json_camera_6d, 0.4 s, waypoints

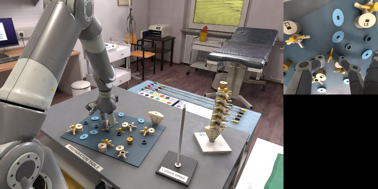R -176 155 1015, -5 88 48, -60 -41 69, 10, tips 0 -18 176, 30 125 157, 0 15 179, -30 124 157. Base. Camera 1405, 1 -90 -43
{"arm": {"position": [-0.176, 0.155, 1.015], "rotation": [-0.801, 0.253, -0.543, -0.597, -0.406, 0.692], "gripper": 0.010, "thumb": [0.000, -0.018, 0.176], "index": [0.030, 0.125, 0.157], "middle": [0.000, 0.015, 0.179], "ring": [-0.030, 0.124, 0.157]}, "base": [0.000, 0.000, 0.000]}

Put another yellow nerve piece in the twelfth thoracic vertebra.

{"arm": {"position": [-0.175, 0.142, 1.007], "rotation": [-0.801, 0.253, -0.542, -0.597, -0.406, 0.692], "gripper": 0.000, "thumb": [0.000, -0.012, 0.173], "index": [0.030, 0.119, 0.162], "middle": [0.000, 0.003, 0.174], "ring": [-0.030, 0.117, 0.163]}, "base": [0.000, 0.000, 0.000]}
